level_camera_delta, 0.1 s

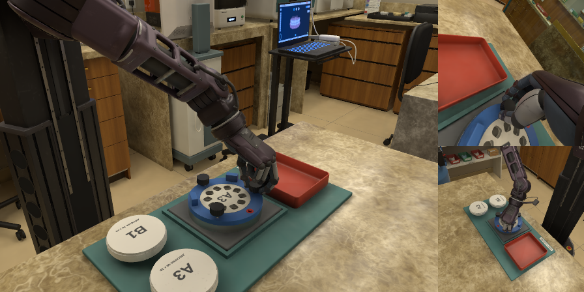R 70 363 557, -2 100 1, 94 2 -35, 15, tips 14 24 104, 22 50 106, 4 53 106, -8 35 48, -18 34 43. Base. Camera 427, 0 45 89, 100 0 0

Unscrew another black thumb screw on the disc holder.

R500500498500452499485t501531486i495483493m501483492r499501499l500500500 B500500500
